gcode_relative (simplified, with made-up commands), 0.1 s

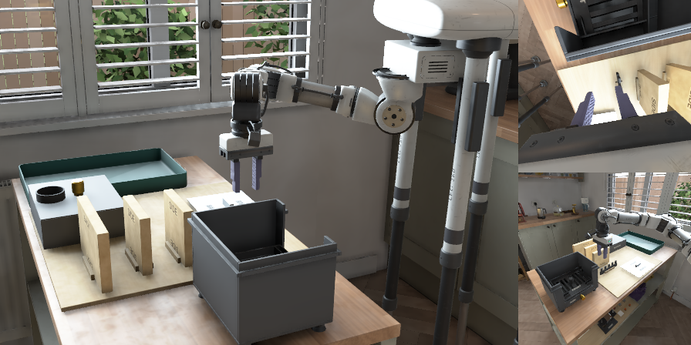R 690 209 202, 0 0 -100, 98 21 0, 38. Base. Camera 981 1533 711, -22 -92 -33, -97 23 1

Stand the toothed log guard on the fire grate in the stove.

G91 G1 X11.6 Y-17.1 Z-17.4 A0.0 B0.0 C0.0 S38.4
